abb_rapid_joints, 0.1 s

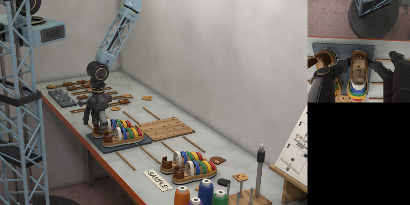R joints 44 74 -14 136 -27 -32 -90, 200 -274 58, -1 1 -100, 43 90 1, 37, tips 0 -30 174, 30 95 176, 0 30 176, -30 95 177. Torso joints 789. Base. Camera -1354 -1748 1020, 75 56 -36, 60 -80 1
MoveAbsJ [44.5,74.1,-14.5,135.9,-27.3,-31.8,-89.8], vmax, fine, tool0;
g_MoveTo 37.2;
Set_thumb [0.0,-30.0,174.3];
Set_index [30.3,94.9,176.3];
Set_middle [0.0,30.5,175.7];
Set_ring [-30.3,94.6,176.6];
Set_torso [788.7];
Set_base [0.0,0.0,0.0];

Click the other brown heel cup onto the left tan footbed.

MoveAbsJ [44.4,75.8,-14.1,134.5,-26.9,-32.0,-89.7], vmax, fine, tool0;
g_MoveTo 22.1;
Set_thumb [0.0,3.5,161.0];
Set_index [30.3,94.8,176.4];
Set_middle [0.0,-20.2,152.2];
Set_ring [-30.3,94.3,176.8];
Set_torso [786.5];
